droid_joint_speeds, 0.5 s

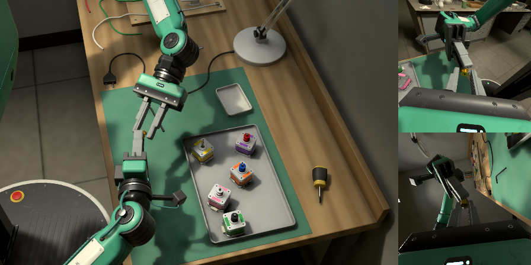R joints 16 37 -37 119 -64 48 21, 420 -17 151, -6 100 0, 0 0 -100, 15. L joints 68 45 -85 114 130 -47 -70, 429 5 151, -34 -84 -42, -93 38 0, 25. Torso joints 622. Base. Camera 568 -699 1087, -1 60 -80, 100 4 1

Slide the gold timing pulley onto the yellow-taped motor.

[0.00, 0.00, 0.00, 0.00, 0.00, 0.00, 0.00, 0.90, -0.01, 0.00, 0.00, 0.01, 0.00, 0.02, 0.00, 0.91, 0.000, 0.000, 0.000, 0.000]
